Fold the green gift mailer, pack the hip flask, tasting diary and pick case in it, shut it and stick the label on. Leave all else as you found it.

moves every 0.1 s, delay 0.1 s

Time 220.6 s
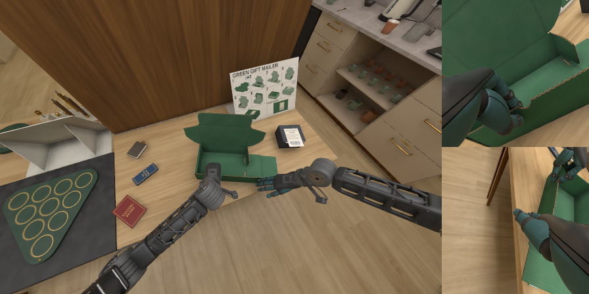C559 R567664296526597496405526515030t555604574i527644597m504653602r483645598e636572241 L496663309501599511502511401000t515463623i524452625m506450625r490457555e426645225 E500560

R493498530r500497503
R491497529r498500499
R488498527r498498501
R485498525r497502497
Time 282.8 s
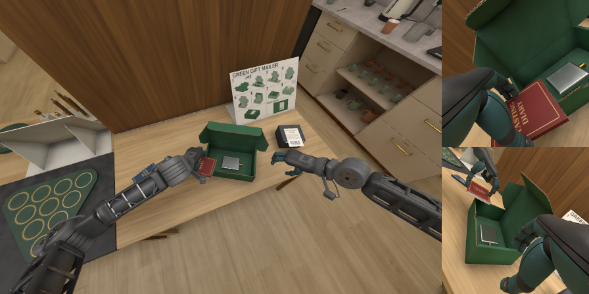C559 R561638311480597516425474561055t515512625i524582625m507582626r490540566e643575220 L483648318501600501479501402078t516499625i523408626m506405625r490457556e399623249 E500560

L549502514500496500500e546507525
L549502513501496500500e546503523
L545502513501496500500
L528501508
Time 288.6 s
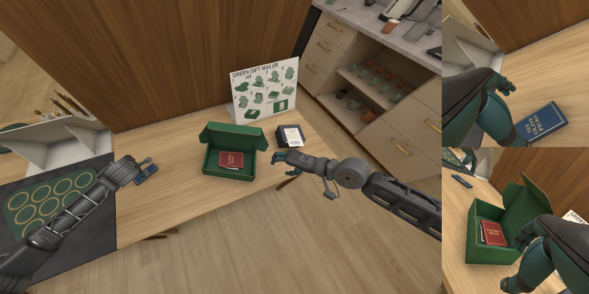C559 R561638311480597516425474561055t515512625i524582625m507582626r490540566e643575220 L405663315499600502574502433096t516510623i523397625m506395625r490460566e373612221 E500560

L505537497500493500500t499492501i500507500m500513500
L502527498t499495500i500504500m500505500
L499515500t500495500
Lt500490501i500506501m500502500r500500499
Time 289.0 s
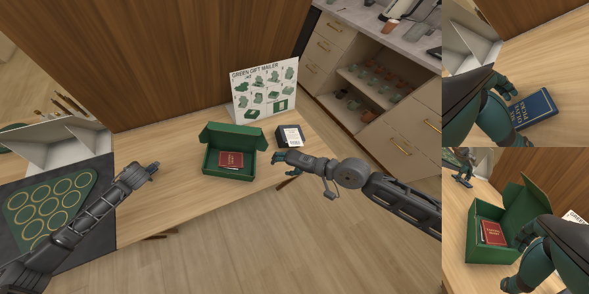C559 R561638311480597516425474561055t515512625i524582625m507582626r490540566e643575220 L406675314499600502578502438078t515500624i523407625m506406625r490460566e377617221 E500560

Lt500499500i500501500m500501500r500500501
Lm500501500
Lt500496499i500504499m500506500r500500501
Lt500489500i500512500m500512500
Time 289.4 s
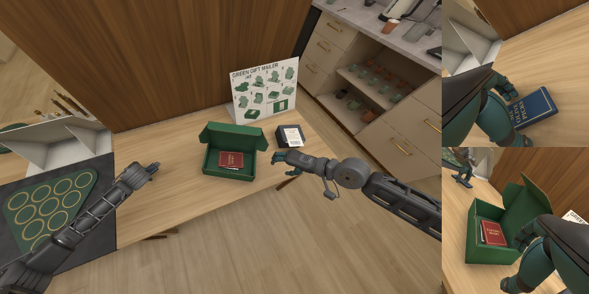C559 R562638311480597516425474561055t515512625i524582625m507582626r490540566e643575220 L406675314499600502578502438072t515496624i523409625m506409625r490460566e377618221 E500560

L500501500t500488500i500512500m500512500
L500502500t500488500i500513500m500512500
Lt500499500i500501500m500501500
L500501500t500493499i500503499m500503499r500500498
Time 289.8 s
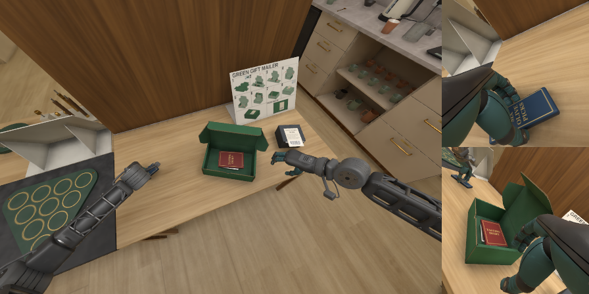C559 R562638311480597516425474561055t515512625i524582625m507582626r490540566e643575220 L406676314499600502578502438049t515485624i524422625m506420625r490460566e377618221 E500560

L500502499t501485498i500505499m500506498r500500497
Lt501481497i499509499m500509498
L500502500r500500497
Lt501480496i499510499m500510498r500500497
Lm500510498
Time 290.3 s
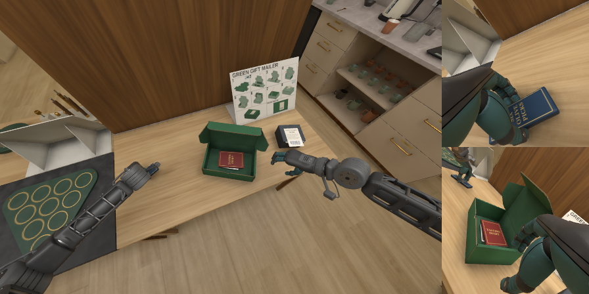C559 R562638311480597516425474561055t515512625i524582625m507582626r490540566e643575220 L406676314499600502578502438045t515483624i523424625m506422625r490460563e377618221 E500560

L499501500r500500497
L499500500
L500498500r500499497
L500496500
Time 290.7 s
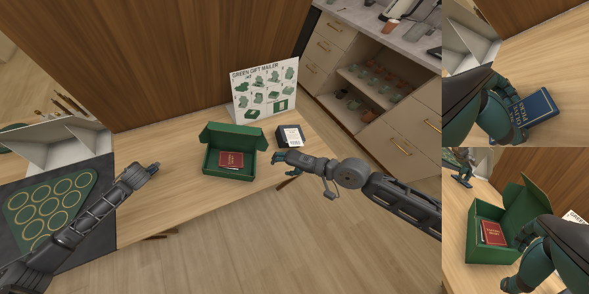C559 R562638311480597516425474561055t515512625i524582625m507582626r490540566e643575220 L406676314499600502578502438045t515483624i523424625m506422625r490460559e377618221 E500560

L500490500
L500483500t502480496i499510498r500499498
L500473500e494490504
L505468500500501500500e494490506
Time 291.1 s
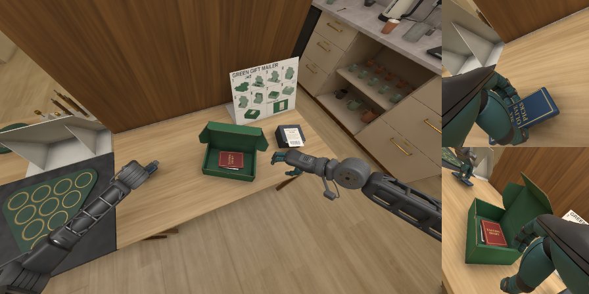C559 R562638310480597516425474561055t515512625i524582625m507582626r490540566e643575220 L406668314499600502578502438045t515483624i523424625m506422625r490458556e375615221 E500560

L522474501500507500500e501498509
L541484502499513500500e509507512
L551489501499515500500e514511515
L552489502500515500500e516512516
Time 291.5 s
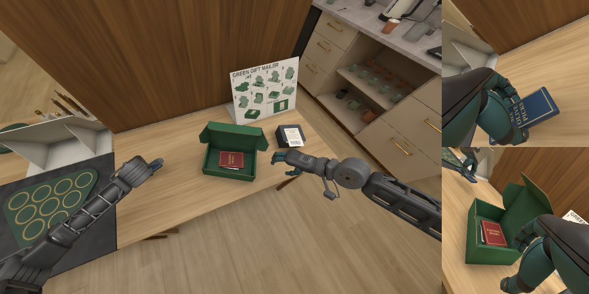C559 R561638310480597516425474561055t515512625i524582625m507582626r490540566e643575220 L418660315499600501569502428045t515483624i523424625m506422625r490458556e376616224 E500560

L551489502500515500500e517512517
L551490501500516500500e518511518
L551490501500516500500e519510519
L551489501500515499500e521510520
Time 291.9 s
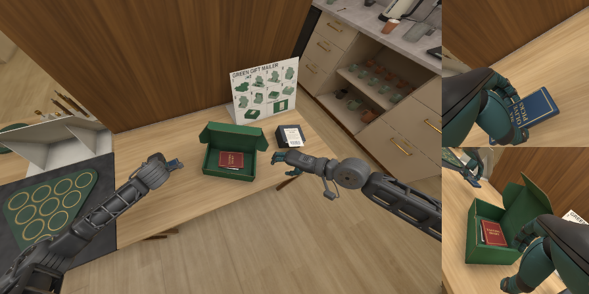C559 R562638311480597516425474561055t515512625i524582625m507582626r490540566e643575220 L441656315499600502551502414045t515483624i523424625m506422625r490458556e384621232 E500560

L551489502500515499500e523509521
L550489502500516500500e524507521
L550489502500516500500e525506521
L551490502500515500500e527505522
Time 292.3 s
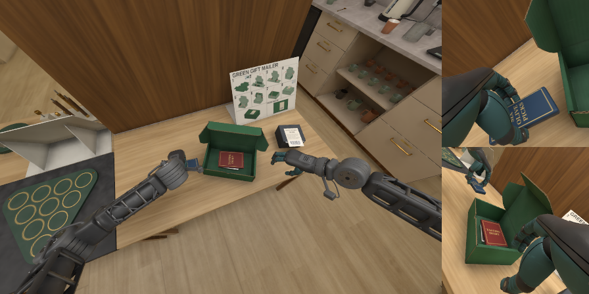C559 R562638311480597516425474561055t515512625i524582625m507582626r490540566e643575220 L465650316499600502526502404045t515483624i523424625m506422625r490458556e397625244 E500560

L551493504500515499500e528503522
L550495507500515499500
L549499511500515500500
L550501513500515500500
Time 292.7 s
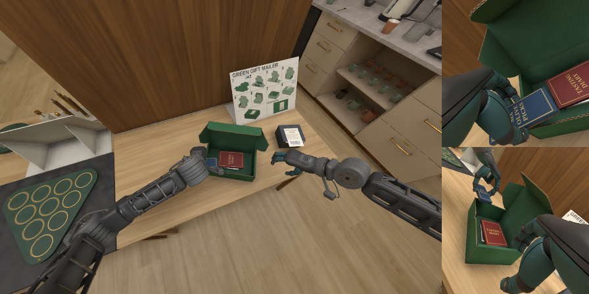C559 R561638311480597516425474561055t515512625i524582625m507582626r490540566e643575220 L487648319500600502504502400045t515483624i523424625m506422625r490458556e410626253 E500560

L550502514500514499500
L546502513500513499500
L528501508500509499500
L509500503
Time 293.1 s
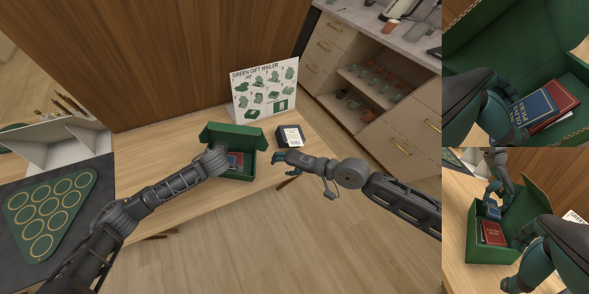C559 R562638311480597516425474561055t515512625i524582625m507582626r490540566e643575220 L506649324500600502485502401045t515483624i523424625m506422625r490458556e422625260 E500560

hold
hold
L509508506e507498504
L518516512
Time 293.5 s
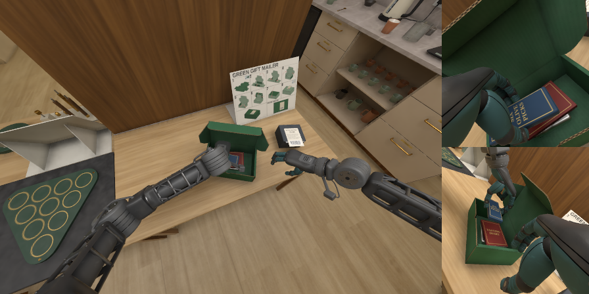C559 R561638310480597516425474561055t515512625i524582625m507582626r490540566e643575220 L507651325501600502485502401045t515483624i523424625m506422625r490458556e423625261 E500560

L518521512
L512523508
L505526504
L501526502
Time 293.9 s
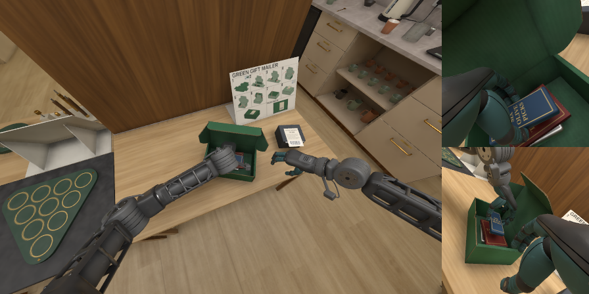C559 R562638311480597516425474561055t515512625i524582625m507582626r490540566e643575220 L512659329501600501485502401045t515483624i523424625m506422625r490458556e428625261 E500560

L500522501
L500516500
L500508500
hold
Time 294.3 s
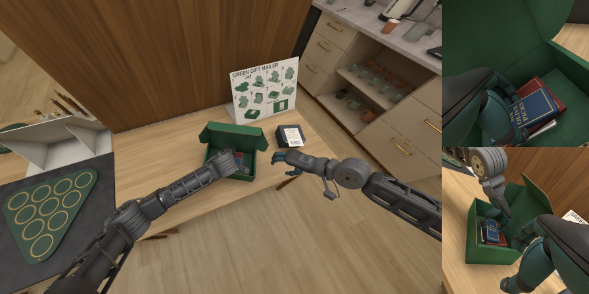C559 R562638310480597516425474561055t515512625i524582625m507582626r490540566e643575220 L513668329501600502485502401045t515483624i523424625m506422625r490458556e429628259 E500560

L499501500
hold
Rt500505500i500495500m500495500 Lt501485498i500507500m500507499r500499500
Lt500495500i500502500m500503500
Rt500505500i500495500m500495500 L500500500t500501500i500499500m500499500r500501500
Rt500504500i500496500m500496500 L500499500t500503500i500497500m500497500r500501500
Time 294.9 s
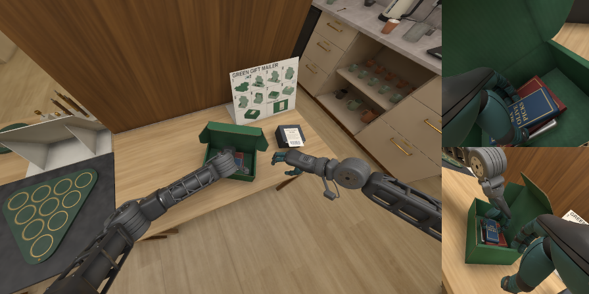C559 R562638311480597516425474561048t515515625i524578625m507578626r490540566e643575220 L513668329501600502485502401046t515484624i524423625m506422625r490457556e429628259 E500560

Rt500507499i500496500m500496499r500500499 Lt500505500i500495500m500495500
Rt500502500i500498500m500498500r501500500 L500498500t500512500i500488500m500488500r500501504
Rt500509499i500495500m500495499r500500499 L500495500t500510500i500490500m500491500r500501505
Rt500499500i500501500m500500501r500500501 L500486500t500506500i500494500m500495500r500501505
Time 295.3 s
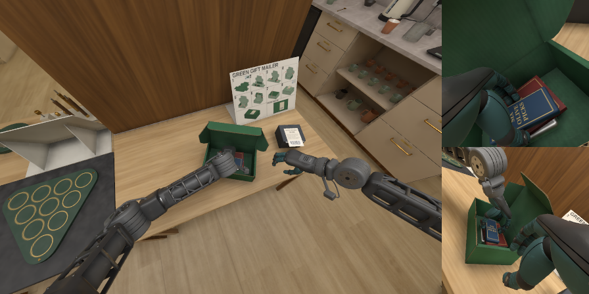C559 R561638311480597516425474561038t515521624i524574625m507574625r490540566e643575220 L513667329501600502485502401064t515493625i524414625m507413625r490459558e429628259 E500560

Ri500501500m500501500 L500477500r500501506e499493508
L500472500
L497472499
L486474490r500500502
